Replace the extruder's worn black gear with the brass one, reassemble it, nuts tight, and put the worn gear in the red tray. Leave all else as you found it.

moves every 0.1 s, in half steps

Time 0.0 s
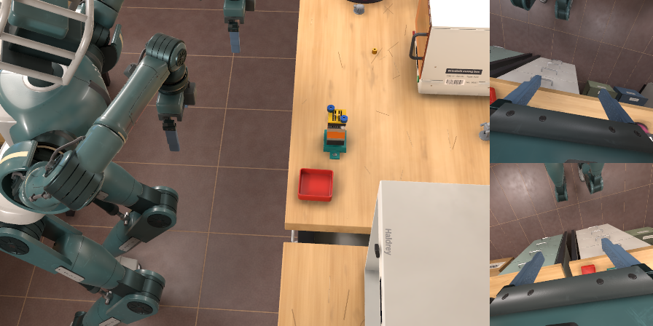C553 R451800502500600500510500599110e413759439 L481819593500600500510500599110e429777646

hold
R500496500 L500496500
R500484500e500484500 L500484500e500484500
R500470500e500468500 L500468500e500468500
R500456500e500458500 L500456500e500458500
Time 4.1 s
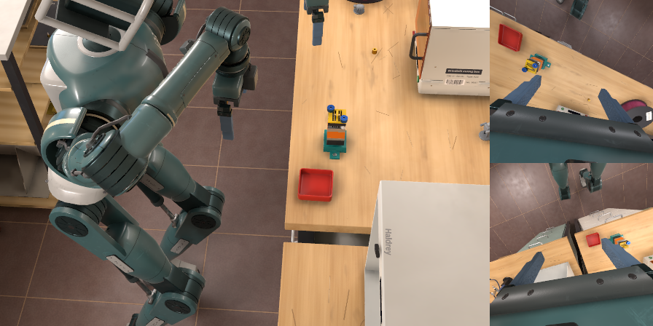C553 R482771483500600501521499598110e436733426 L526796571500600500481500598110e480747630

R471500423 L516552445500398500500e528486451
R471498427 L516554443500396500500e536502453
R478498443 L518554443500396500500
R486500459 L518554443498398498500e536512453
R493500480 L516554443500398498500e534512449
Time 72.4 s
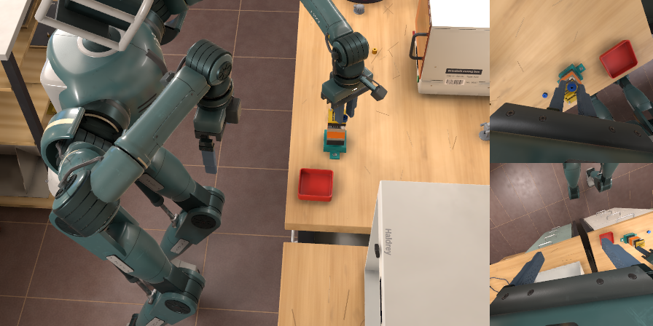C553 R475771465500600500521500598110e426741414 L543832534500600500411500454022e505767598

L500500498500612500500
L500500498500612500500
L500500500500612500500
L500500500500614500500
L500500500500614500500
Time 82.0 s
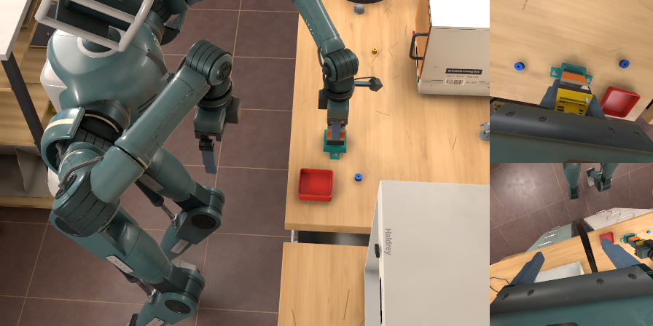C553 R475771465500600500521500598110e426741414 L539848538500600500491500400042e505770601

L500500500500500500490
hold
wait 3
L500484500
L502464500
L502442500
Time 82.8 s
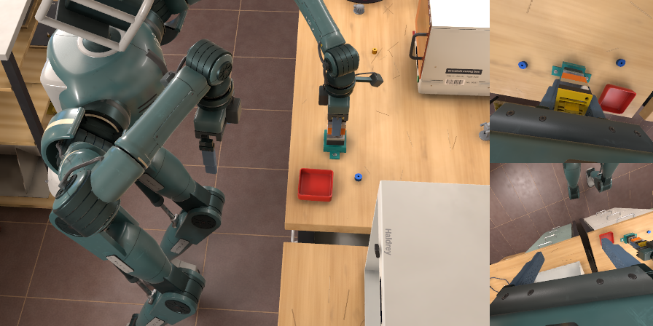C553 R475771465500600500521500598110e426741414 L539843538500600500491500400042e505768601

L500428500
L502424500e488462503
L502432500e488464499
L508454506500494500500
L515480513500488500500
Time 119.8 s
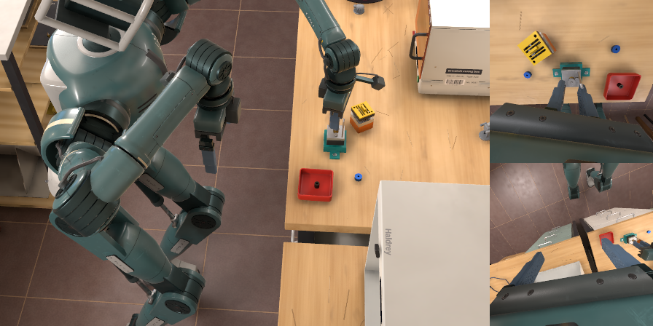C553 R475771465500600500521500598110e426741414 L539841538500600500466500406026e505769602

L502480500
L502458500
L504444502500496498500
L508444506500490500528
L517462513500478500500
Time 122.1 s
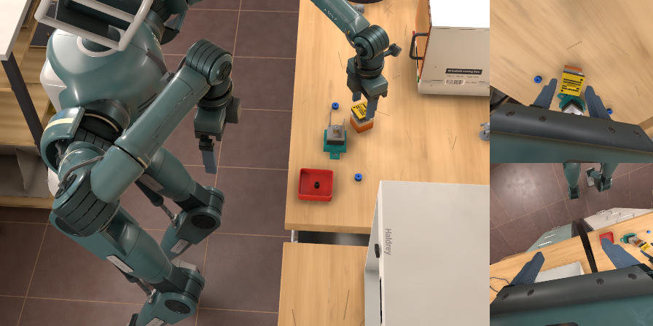C553 R475771465500600500521500598110e426741414 L557846552500600500542500409054e505772604

L500552500
L500554500
L500550500
L500538500
L500524500
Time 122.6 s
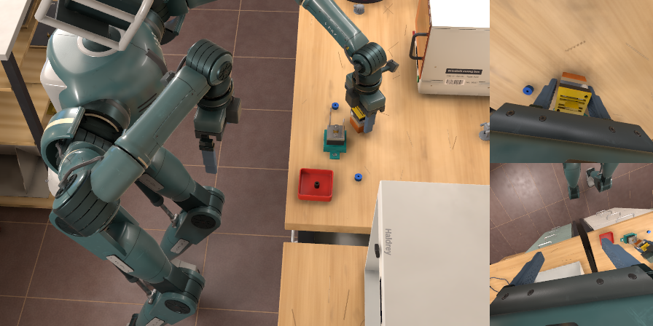C553 R475771465500600500521500598110e426741414 L557858552499600500542500409054e506779602

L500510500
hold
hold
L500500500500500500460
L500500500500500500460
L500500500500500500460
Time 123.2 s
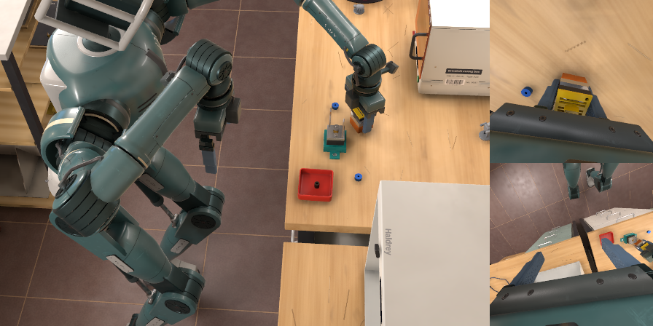C553 R475771465500600500521500598110e426741414 L557859552500600500542500409045e507780602

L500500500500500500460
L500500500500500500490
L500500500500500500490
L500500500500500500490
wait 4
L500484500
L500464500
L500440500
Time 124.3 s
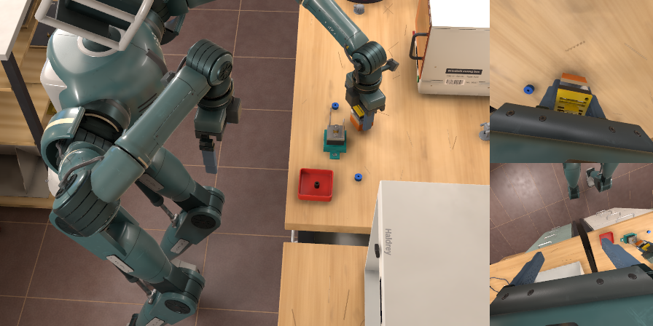C553 R475771465500600500521500598110e426741414 L557856552500600500542500409042e506778603

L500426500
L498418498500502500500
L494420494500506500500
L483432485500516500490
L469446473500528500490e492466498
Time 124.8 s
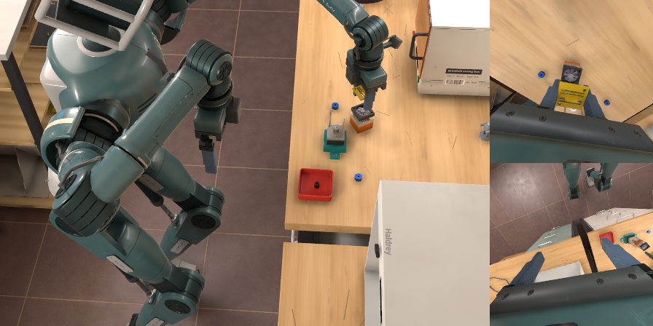C553 R475771465500600500521500598110e426741414 L556837551500600500538499408041e504768605

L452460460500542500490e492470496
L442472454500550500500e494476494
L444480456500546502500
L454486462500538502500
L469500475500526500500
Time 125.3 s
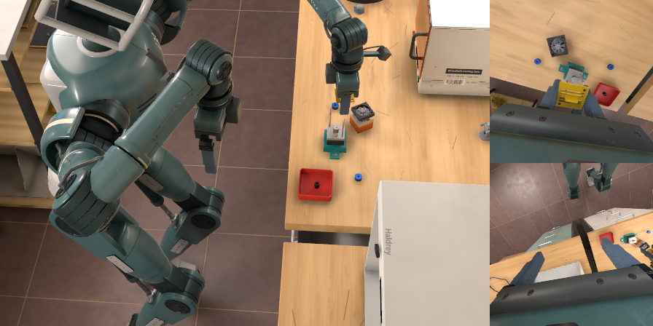C553 R475771465500600500521500598110e426741414 L541828539500600500498500400041e503763603

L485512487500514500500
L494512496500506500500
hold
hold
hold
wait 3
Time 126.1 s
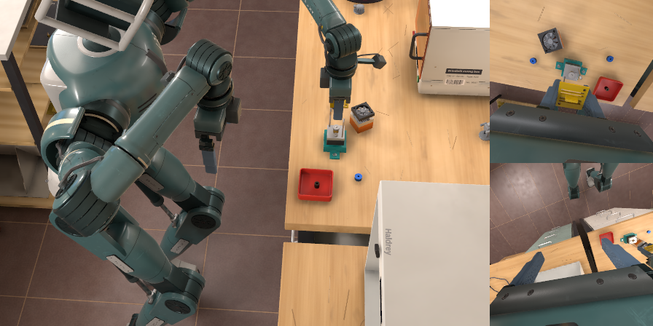C553 R475771465500600500521500598110e426741414 L539830538500600500491500400041e503763603

L504492502500502500500
L510484504
L522492511500506500500
L533510517500512500500
L545526526500516500500
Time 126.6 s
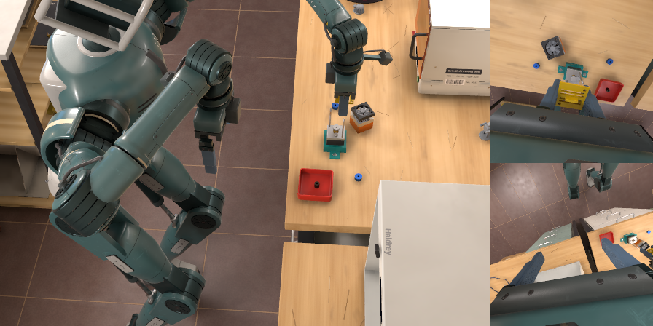C553 R475771465500600500521500598110e426741414 L544829540500600500486500401041e503764603

L555532530500518500500
L561536533500520500500
L561536533502522498500
L553536528502518498500
L541538522500514500500
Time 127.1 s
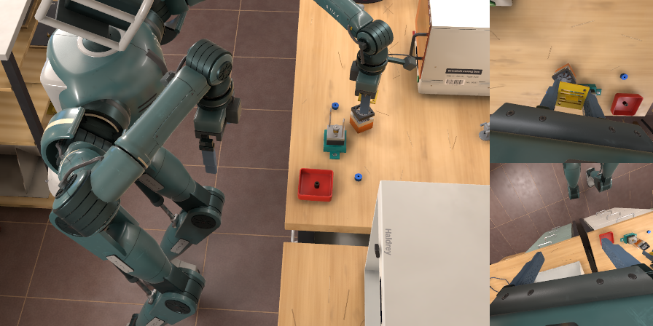C553 R475771465500600500521500598110e426741414 L559838548500600500469500405041e506772600

L524536511500508500500
L510530504500504498500
L504518502
hold
hold
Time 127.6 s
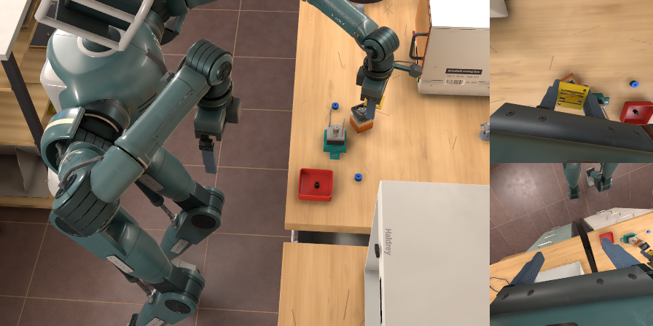C553 R475771465500600500521500598110e426741414 L562845550500600500465500406041e507777599

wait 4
L498508500
L498516500
L498520500
L498522500
L500522500
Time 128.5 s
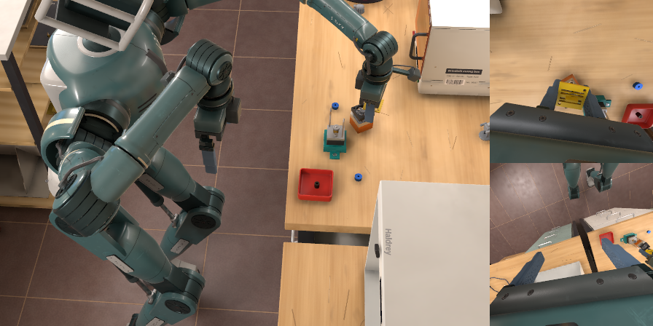C553 R475771465500600500521500598110e426741414 L562849550500600500465500406041e507778599

L500522500
L500522500
L500522500
L500516500
L500510500
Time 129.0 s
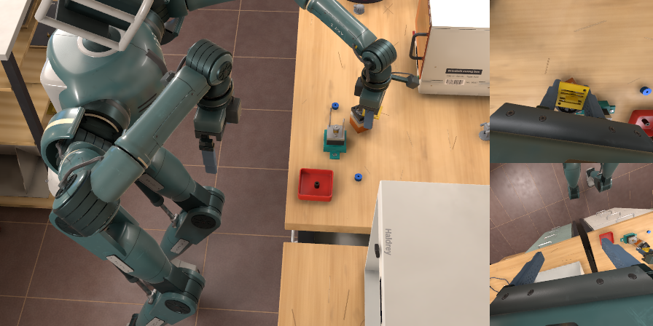C553 R475771465500600500521500598110e426741414 L562854550500600500465500406041e507781599

hold
L500502500
hold
hold
hold
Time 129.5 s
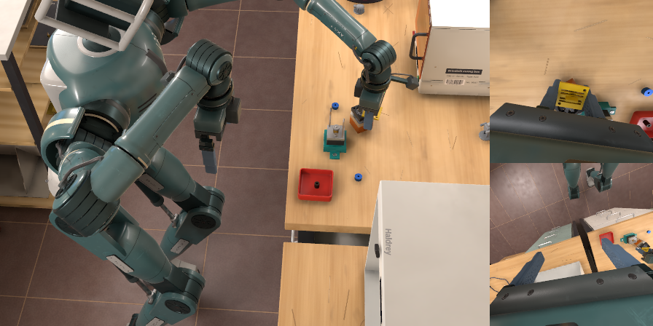C553 R475771465500600500521500598110e426741414 L562855550500600500465500406041e507781599

L500500500500500500512
hold
hold
hold
L500498500
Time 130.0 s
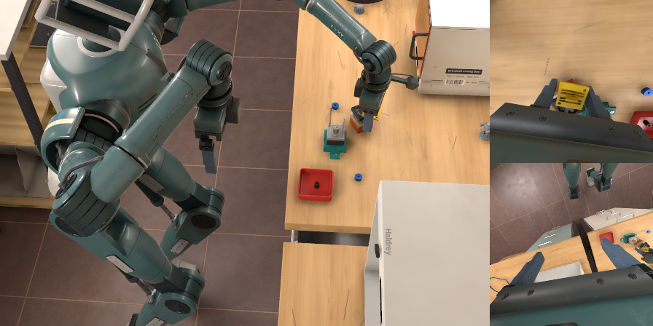C553 R475771465500600500521500598110e426741414 L562855550500600500465500406053e507781599

L500484500
L500466500500504500500
L500450500500520500500
L502444500500540500500
L502454500500564502500
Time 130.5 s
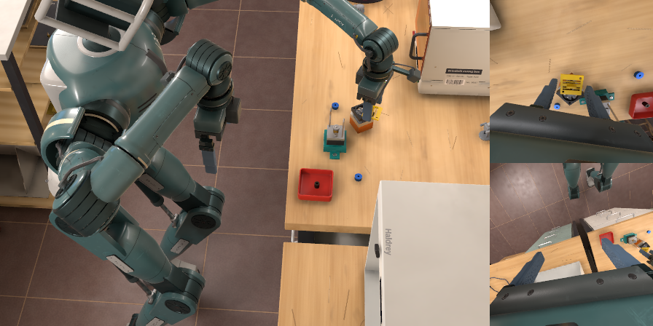C553 R475771465500600500521500598110e426741414 L562844550500600500446500416053e507777600

L502472500500582502500
L500486500500590500500
L500492500500594500461e500496500
L500496500500594500500
L502496498500592500500
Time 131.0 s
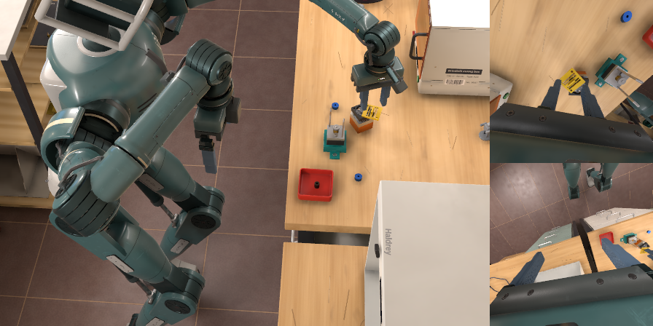C553 R475771465500600500521500598110e426741414 L562840550500600500401500485034e507776600

L500500500502592500500
L500500500500588500500
L500500500500556500500
L500500500500520500500
hold
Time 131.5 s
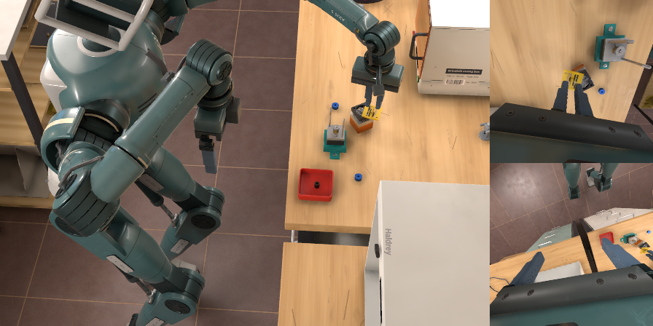C553 R475771465500600500521500598110e426741414 L562840550500600500406500535014e507778600

hold
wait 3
L500512500
L498524500
L498526500
L500520500
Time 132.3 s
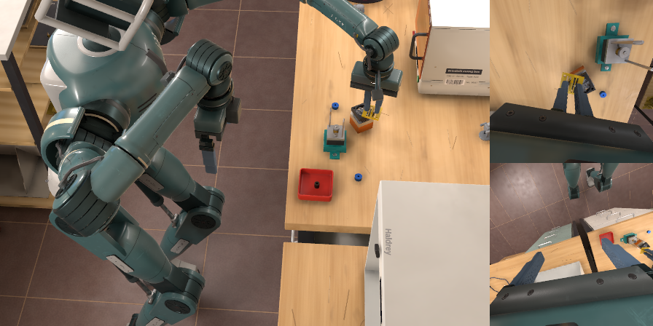C553 R475771465500600500521500598110e426741414 L562845550500600500406500534014e507779600

L500512500
hold
hold
hold
L500500500500500500486
hold
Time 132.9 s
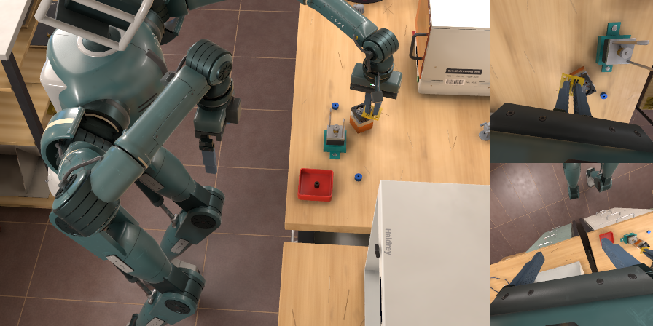C553 R475771465500600500521500598110e426741414 L562846550500600500406500534005e507780600

hold
hold
hold
hold
L498494502500486500500
L494490504500468500500
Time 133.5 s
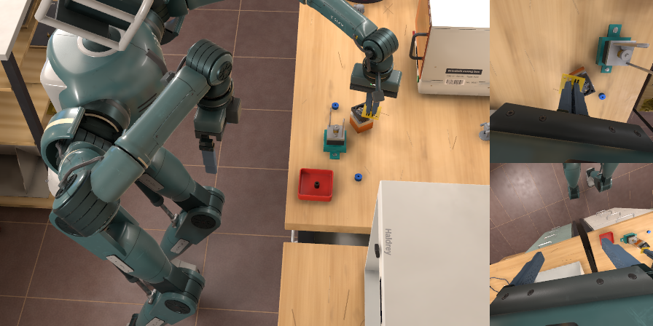C553 R475771465500600500521500598110e426741414 L561845550500600500404500527003e507780600

L486492505500444500500
L482498507500424500500e495486516
L480502509500416500500e495484516
L482500507500420500500
L488500503500450500500
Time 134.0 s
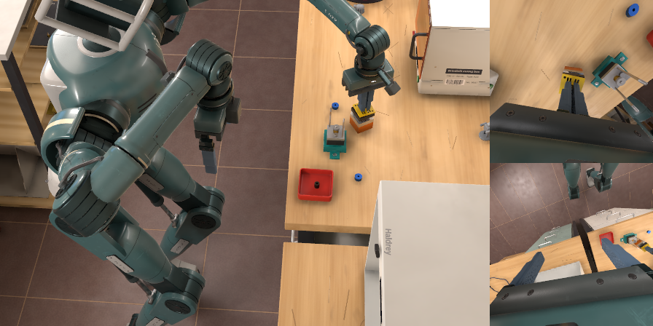C553 R475771465500600500521500598110e426741414 L557844552500600500407500462003e506776605

L496500502498482500500
hold
L500500500500500500500
hold
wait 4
L500502498
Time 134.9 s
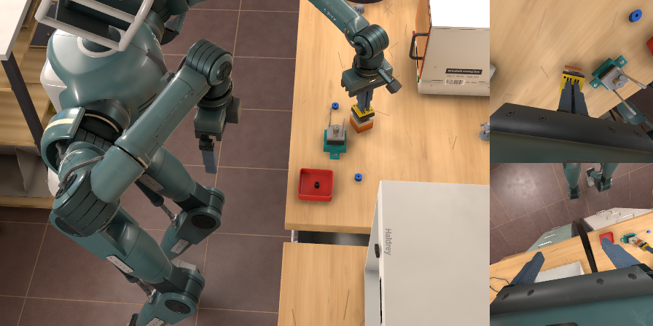C553 R475771465500600500521500598110e426741414 L557845552500600500409500459003e505776605

L500506498
L500508500
L502506502
hold
L500502500
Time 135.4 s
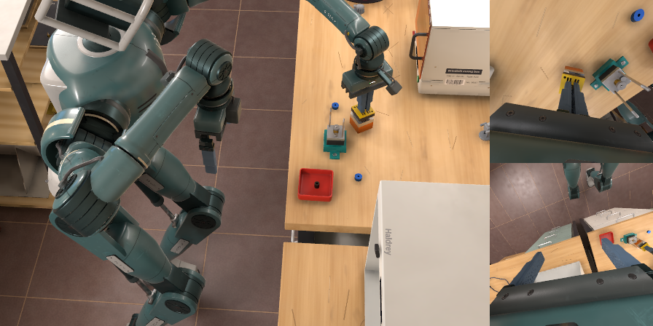C553 R475771465500600500521500598110e426741414 L557846552500600500409500459003e505777605

hold
hold
L500500500500500500540
L500500500500500500540
L500500500500500500540
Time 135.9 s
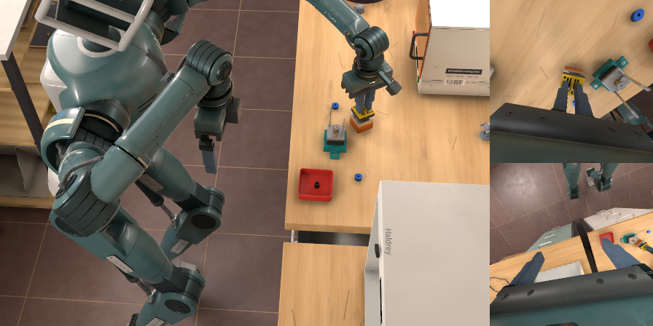C553 R475771465500600500521500598110e426741414 L557846552500600500409500459018e505777605

L500500500500500500535
hold
hold
hold
hold
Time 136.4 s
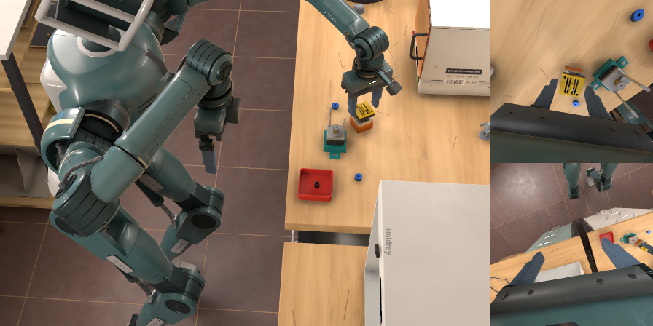C553 R475771465500600500521500598110e426741414 L557846552500600500409500459053e505777605

L500504500
L500508500
L500512500
L500514502
L500510502
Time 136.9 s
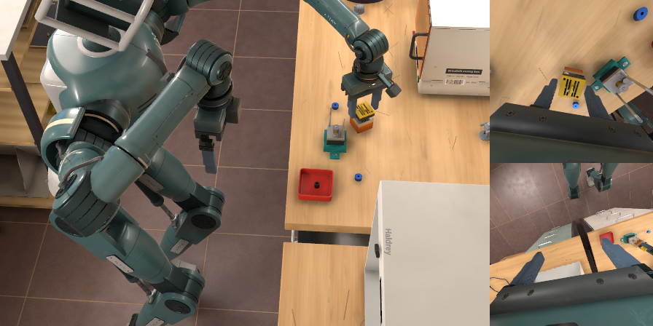C553 R475771465500600500521500598110e426741414 L557848552500600500409500459053e506778605

L500504500
hold
hold
L500500500
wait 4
L500500500500500500460
L500500500500500500460
L500500500500500500460
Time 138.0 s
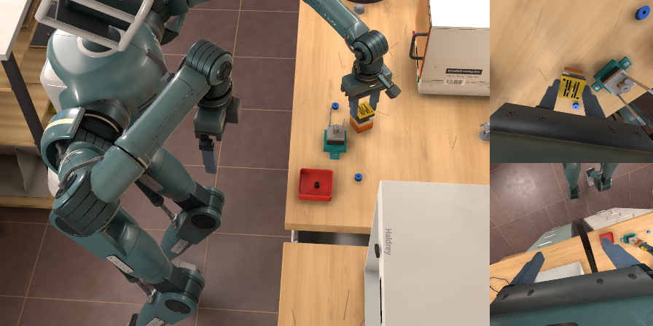C553 R475771465500600500521500598110e426741414 L557849552500600500409500459042e506778605

L500500500500500500460
L500500500500500500490
L500500500500500500490
L500500500500500500490
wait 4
L498498500500498500500
L498496500
hold
hold
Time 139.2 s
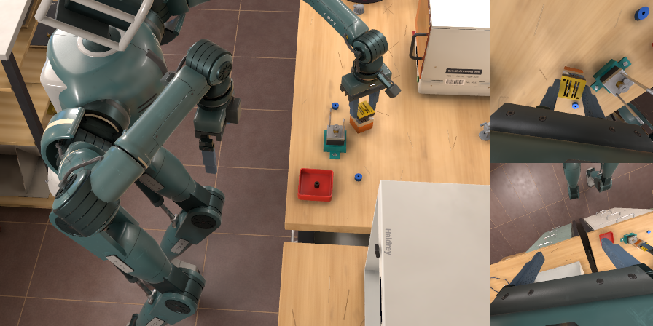C553 R475771465500600500521500598110e426741414 L557848552500600500409500458041e506778605

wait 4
L500502498
L500504498
hold
hold
hold
L500500500500500500512
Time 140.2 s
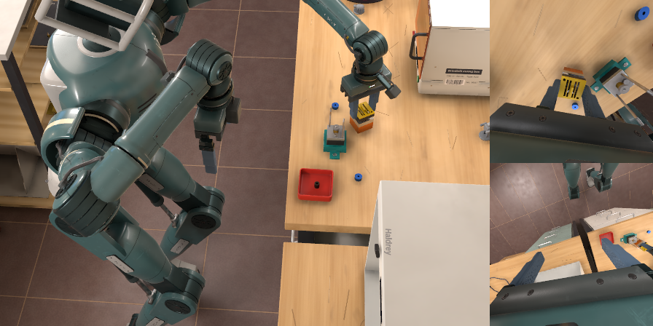C553 R475771465500600500521500598110e426741414 L557849552500600500409500458041e506778605

hold
hold
hold
L500508500
L500522500
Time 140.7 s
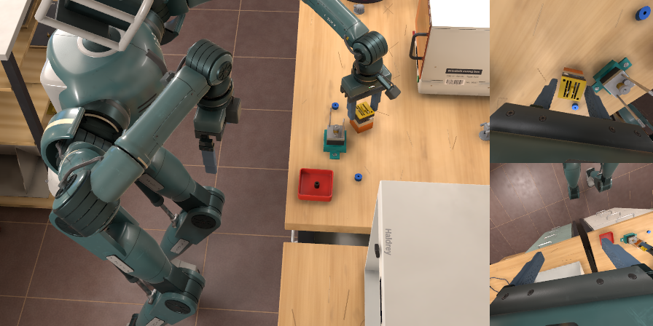C553 R475771465500600500521500598110e426741414 L557850552500600500409500458053e506779605

L500536500
L500542502
L500538502
L500528500
L500516500
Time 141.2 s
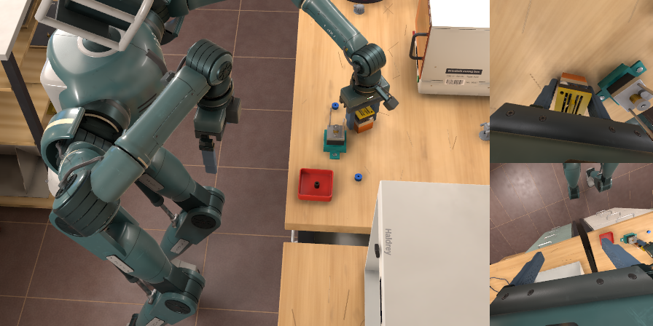C553 R475771465500600500521500598110e426741414 L557859552500600500409500458053e506783604

L500506500
hold
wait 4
L500500500500500500460
L500500500500500500460
L500500500500500500460
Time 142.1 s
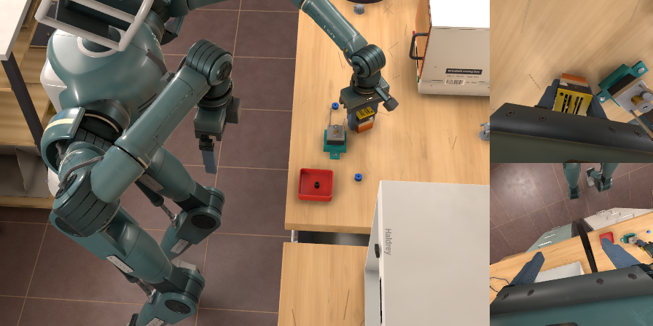C553 R475771465500600500521500598110e426741414 L557859552500600500409500458042e506784604

L500500500500500500460
L500500500500500500490
L500500500500500500490
L500500500500500500490
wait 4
L500484500
L500464500
L502440498
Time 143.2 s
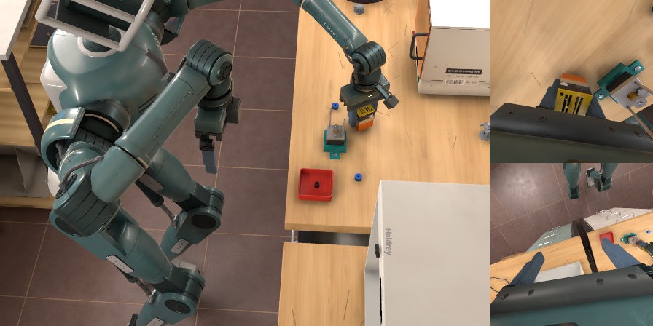C553 R475771465500600500521500598110e426741414 L557856552500600500409500459042e506782604

L500424500
L498418498
L494420494500506500500
L483432485500516500500
L469446475500528502500e494466498
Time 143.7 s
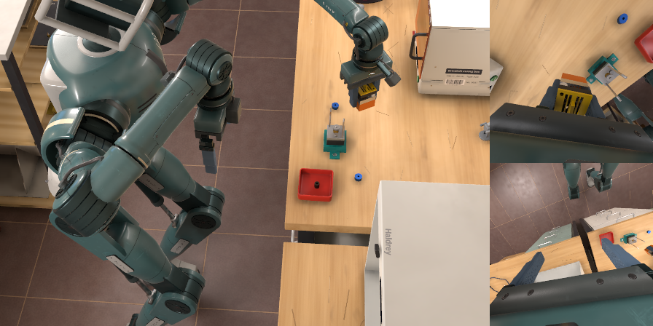C553 R475771465500600500521500598110e426741414 L555836550500600500407500464042e505773606

L452460460500540502500
L442470452500550500500
L444480454500548500500
L454486462500540500500
L471500475500526502500
